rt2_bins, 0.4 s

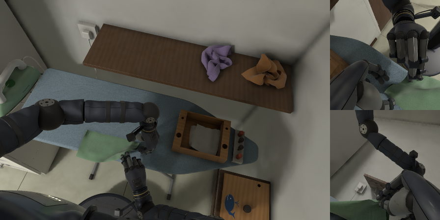R 344 -98 950, 80 55 -25, 21 13 97, 0, tips 13 39 125, 25 46 124, 5 52 126, -10 43 56, -22 42 51. L 408 -132 939, 3 56 -83, 42 75 52, 39, tips 15 -20 124, 23 -73 125, 6 -73 125, -10 -40 66, -21 -39 59. Base. Camera 120 -253 1833, 47 5 -88, 22 -97 7

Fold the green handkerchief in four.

0 128 128 128 128 128 128 255 128 128 128 128 128 128 128 128 128 128 128 128 128 128 128 123 129 110 128 128 128 152 128 128 128 128 128 128 128 128 128 128 128 128 128 128 128 128 128 128
